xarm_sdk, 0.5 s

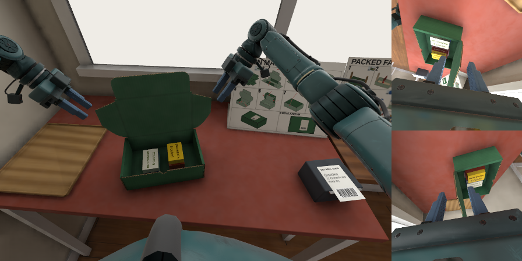R 622 -160 227, -6 53 -85, -100 -6 3, 44. L 593 263 227, 0 -53 -85, 100 6 -4, 44. Base. Head -8 44. Camera 111 -11 569, 71 -10 -70, -14 -99 0
right.set_servo_cartesian([622.0, -160.5, 227.4, 177.9, 32.1, -87.9])
right.set_gripper_position(343)
left.set_servo_cartesian([592.9, 263.4, 226.8, -177.5, 32.0, 94.5])
left.set_gripper_position(339)
base.move(0.0, 0.0, 0.0)
head.move(-7.8, 44.3)

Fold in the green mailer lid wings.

right.set_servo_cartesian([621.7, -160.5, 227.4, 177.9, 32.0, -88.0])
left.set_servo_cartesian([599.8, 262.4, 225.8, -178.3, 31.6, 93.7])
base.move(0.2, 0.2, 0.0)
